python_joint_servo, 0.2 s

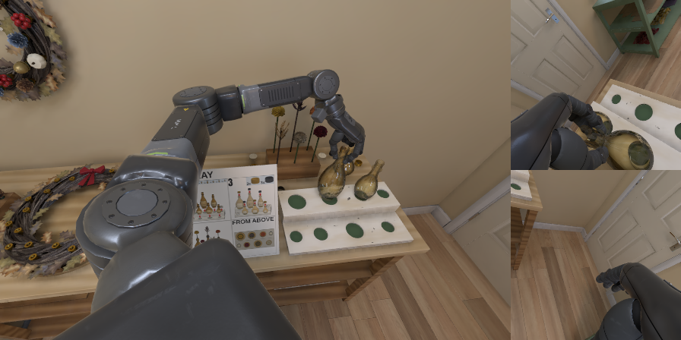R joints -54 65 68 127 83 -70 3, 302 -440 1084, 0 0 -100, 98 20 0, 96, tips 15 -12 123, 21 106 124, 4 106 125, -13 107 122, -28 104 102. L joints 76 57 -72 84 104 -65 -38, 524 280 1060, 0 -1 -100, -52 85 0, 13, tips 15 -33 124, 25 -61 125, 5 -61 125, -10 -43 56, -22 -41 51. Torso joints 388. Base. Head 53 46. Camera 40 64 1482, 42 56 -72, 79 -61 0
right.servo_j([-0.943, 1.137, 1.179, 2.222, 1.444, -1.226, 0.055])
right.gripper.move(0.096)
right.move_thumb(0.015, -0.012, 0.123)
right.move_index(0.021, 0.106, 0.124)
right.move_middle(0.004, 0.106, 0.125)
right.move_ring(-0.013, 0.107, 0.122)
right.move_little(-0.028, 0.104, 0.102)
left.servo_j([1.330, 0.995, -1.257, 1.458, 1.811, -1.131, -0.656])
left.gripper.move(0.013)
left.move_thumb(0.015, -0.033, 0.124)
left.move_index(0.025, -0.061, 0.125)
left.move_middle(0.005, -0.061, 0.125)
left.move_ring(-0.010, -0.043, 0.056)
left.move_little(-0.022, -0.041, 0.051)
torso.move(0.388)
base.move(0.000, 0.000, 0.000)
head.move(0.919, 0.797)

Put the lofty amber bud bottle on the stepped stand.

right.servo_j([-0.943, 1.136, 1.179, 2.222, 1.444, -1.226, 0.054])
left.servo_j([1.324, 0.946, -1.249, 1.393, 1.839, -1.166, -0.756])
left.gripper.move(0.000)
left.move_thumb(0.018, -0.051, 0.118)
left.move_index(0.022, -0.052, 0.122)
left.move_middle(0.005, -0.051, 0.121)
left.move_ring(-0.010, -0.044, 0.056)
left.move_little(-0.021, -0.041, 0.051)
